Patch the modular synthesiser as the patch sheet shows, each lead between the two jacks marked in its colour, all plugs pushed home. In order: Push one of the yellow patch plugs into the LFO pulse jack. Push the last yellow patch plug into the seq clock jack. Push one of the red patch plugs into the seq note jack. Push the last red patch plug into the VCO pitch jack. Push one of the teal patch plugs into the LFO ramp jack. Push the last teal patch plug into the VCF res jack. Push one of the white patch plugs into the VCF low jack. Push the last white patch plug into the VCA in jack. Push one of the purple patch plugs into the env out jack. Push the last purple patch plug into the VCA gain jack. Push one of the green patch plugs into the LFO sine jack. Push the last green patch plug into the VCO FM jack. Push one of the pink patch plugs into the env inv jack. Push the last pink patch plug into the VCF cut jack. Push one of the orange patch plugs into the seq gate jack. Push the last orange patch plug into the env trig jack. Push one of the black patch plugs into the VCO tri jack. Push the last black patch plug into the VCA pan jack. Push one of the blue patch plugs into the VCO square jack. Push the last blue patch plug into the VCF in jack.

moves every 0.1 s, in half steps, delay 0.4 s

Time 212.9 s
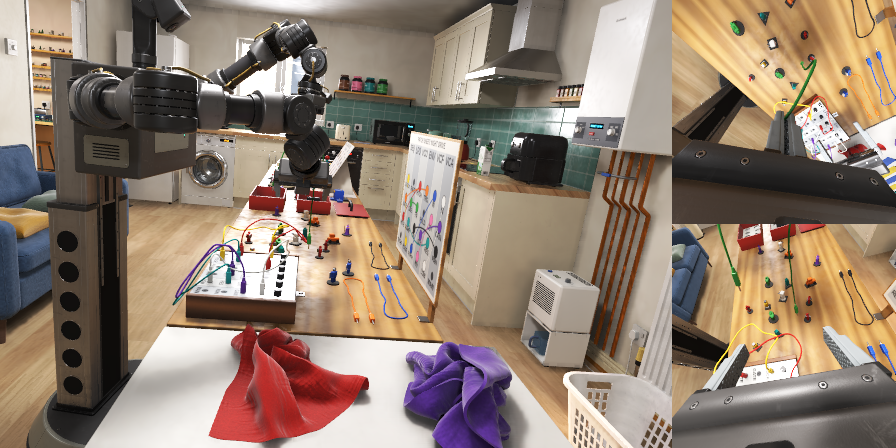C513 R483550531494561579600500508104e430502445 L474517581489599487573499432003e449444647

L510432450475424504500
L515432441473424501500
L521434431473428498500e495490486
L525436423472430493500e490482470
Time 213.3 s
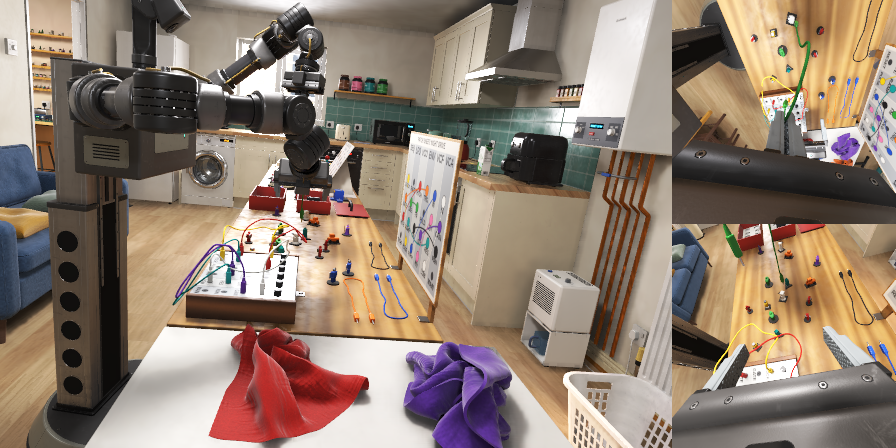C513 R483550531494561579600500508104e429502445 L473503577493595470597500477003e448445654

L527442419473436491500e486478455
L527448419476440488500
L528454428479446489500
R500498500 L524458436482452486500
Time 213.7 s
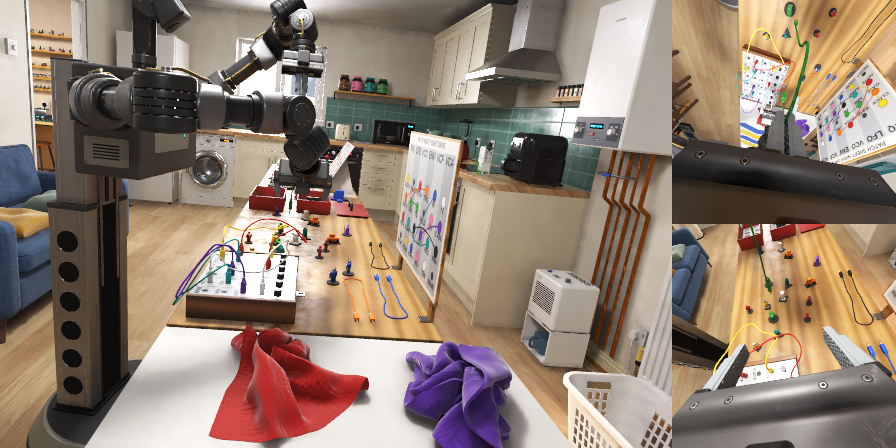C513 R483550531494561579600500508104e429502445 L476490565512589456597500526003e447443652

L522464446485460486500
L518466454488466487500
L515472464490470490500
L513478470494476492500
